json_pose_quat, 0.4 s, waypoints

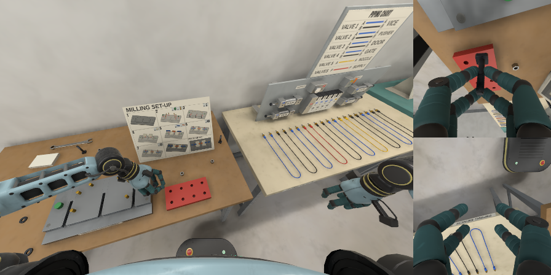R 269 -451 162, 0 0 -100, 0 100 0, 40, tips 19 -28 131, 19 28 131, -19 28 131, -19 -28 131. L 343 195 109, 1 -41 -91, 100 0 1, 5, tips 19 9 130, 19 -12 130, -19 -7 128, -19 6 128. Base. Head 0 50. Camera 129 0 668, 65 0 -76, 0 -100 0
{"right": {"position": [0.269, -0.451, 0.162], "rotation": [0.001, -0.001, 1.000, 0.002], "gripper": 0.040, "thumb": [0.019, -0.028, 0.131], "index": [0.019, 0.028, 0.131], "middle": [-0.019, 0.028, 0.131], "ring": [-0.019, -0.028, 0.131]}, "left": {"position": [0.343, 0.195, 0.109], "rotation": [0.153, 0.691, 0.691, -0.145], "gripper": 0.005, "thumb": [0.019, 0.009, 0.130], "index": [0.019, -0.012, 0.130], "middle": [-0.019, -0.007, 0.128], "ring": [-0.019, 0.006, 0.128]}, "base": [0.000, 0.000, 0.000], "head": [-0.001, 0.868]}

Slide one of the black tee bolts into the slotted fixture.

{"right": {"rotation": [0.001, -0.001, 1.000, 0.001]}, "left": {"position": [0.279, 0.278, 0.099], "rotation": [0.172, 0.616, 0.757, -0.136], "gripper": 0.000, "thumb": [0.019, 0.002, 0.127], "index": [0.019, 0.000, 0.125], "middle": [-0.019, -0.001, 0.125], "ring": [-0.019, 0.000, 0.126]}}
